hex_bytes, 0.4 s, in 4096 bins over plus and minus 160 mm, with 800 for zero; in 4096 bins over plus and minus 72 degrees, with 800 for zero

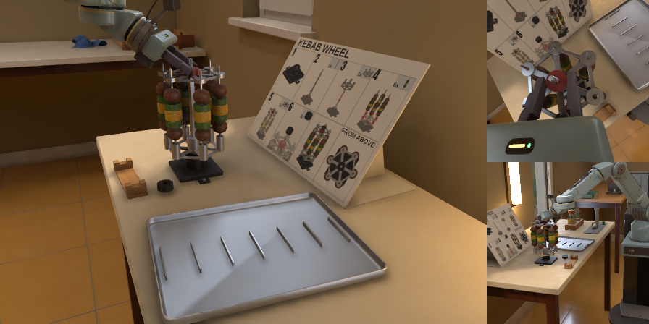R -112 155 773, 81 59 -7, -9 0 -100, 33. Base. Camera 390, 1 42 91, 100 -1 0

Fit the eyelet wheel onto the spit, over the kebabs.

8057F58017FC80380E64C800800800
